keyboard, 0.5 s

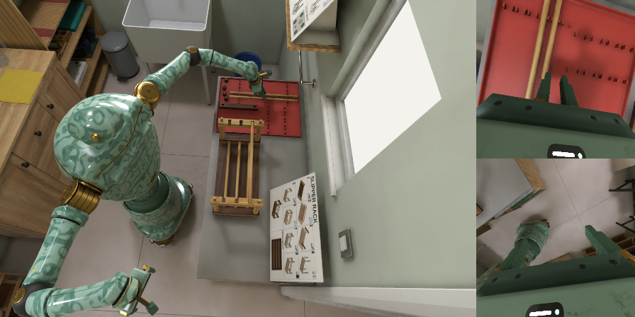R -278 987 -11, 0 100 0, -35 0 -94, 110. L 188 1220 982, 47 88 -2, -5 0 -100, 18. Base. Camera 1297, 3 90 43, 100 -3 0

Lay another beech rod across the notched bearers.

L> d2 f25 w23
